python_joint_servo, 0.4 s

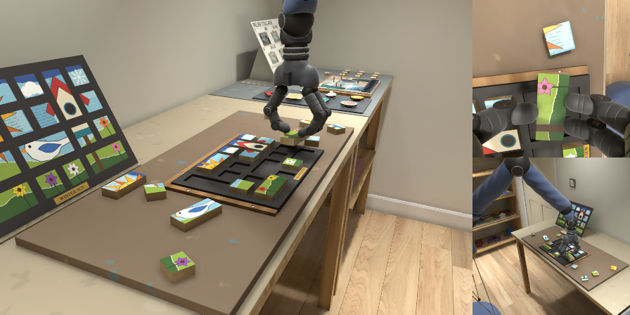R joints -2 130 -48 107 -35 30 -39, 366 -838 870, -6 8 -100, -78 62 10, 29, tips 0 -26 159, 15 25 160, -15 25 160. Torso joints 591. Base. Camera 594 104 1190, -8 -92 -38, -100 8 3
arm.servo_j([-0.038, 2.263, -0.843, 1.875, -0.606, 0.528, -0.673])
arm.gripper.move(0.029)
arm.move_thumb(0.000, -0.026, 0.159)
arm.move_index(0.015, 0.025, 0.160)
arm.move_middle(-0.015, 0.025, 0.160)
torso.move(0.591)
base.move(0.000, 0.000, 0.000)

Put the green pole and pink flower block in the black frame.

arm.servo_j([-0.048, 2.294, -0.843, 1.961, -0.569, 0.521, -0.777])
arm.gripper.move(0.014)
arm.move_thumb(0.000, -0.021, 0.156)
arm.move_index(0.015, 0.022, 0.159)
arm.move_middle(-0.015, 0.021, 0.159)
torso.move(0.592)
